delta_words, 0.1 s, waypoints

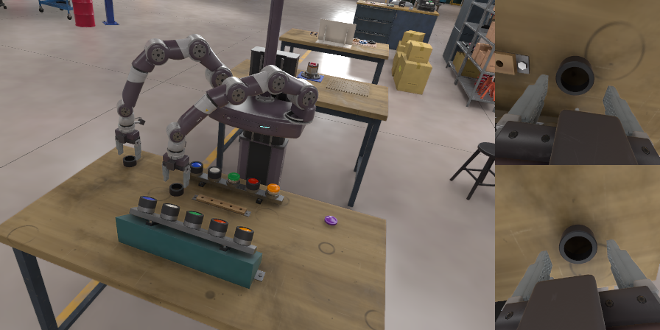R -455 850 1371, 0 100 0, -94 0 34, 82. L -212 848 1191, 0 100 0, -94 0 35, 82. Base. Camera 1752, 5 53 85, 100 -10 0

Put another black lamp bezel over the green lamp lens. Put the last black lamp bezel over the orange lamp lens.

R right 0 tipaway 0 L left 1 near 1 tipaway 0 B500500500
